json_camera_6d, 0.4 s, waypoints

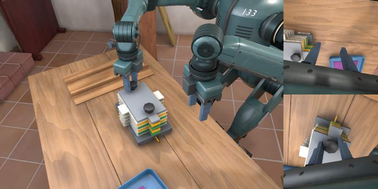R -38 -37 838, 5 72 69, 51 -61 60, 36. L 154 39 639, 7 73 68, 32 63 -71, 51. Base. Camera 671, -7 -73 -68
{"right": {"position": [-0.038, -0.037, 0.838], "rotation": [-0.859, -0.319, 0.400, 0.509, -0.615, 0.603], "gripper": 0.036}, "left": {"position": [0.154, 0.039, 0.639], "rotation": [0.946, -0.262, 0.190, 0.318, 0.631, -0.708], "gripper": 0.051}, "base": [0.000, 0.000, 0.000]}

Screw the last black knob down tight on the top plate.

{"right": {"position": [-0.038, -0.034, 0.835], "rotation": [-0.110, -0.681, 0.724, 0.993, -0.112, 0.046], "gripper": 0.000}, "left": {"position": [0.155, 0.041, 0.639], "rotation": [0.946, -0.263, 0.190, 0.318, 0.632, -0.707], "gripper": 0.051}, "base": [0.000, 0.000, 0.001]}
